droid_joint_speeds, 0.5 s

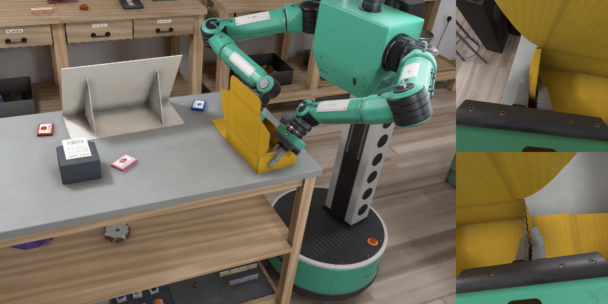R joints 76 34 -103 123 -150 86 -78, 535 -101 881, 62 -5 -78, -7 -100 1, 2. L joints 97 35 -125 124 31 -64 104, 557 124 899, 64 -9 -76, -14 -99 0, 10. Torso joints 652. Base. Camera 1503 1096 1823, -51 -65 -56, -81 58 7

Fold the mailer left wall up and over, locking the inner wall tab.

[0.00, 0.00, 0.00, -0.01, 0.00, 0.00, 0.00, 1.00, -0.08, -0.01, -0.01, -0.04, -0.09, 0.01, 0.04, 0.91, 0.001, 0.000, 0.000, 0.000]
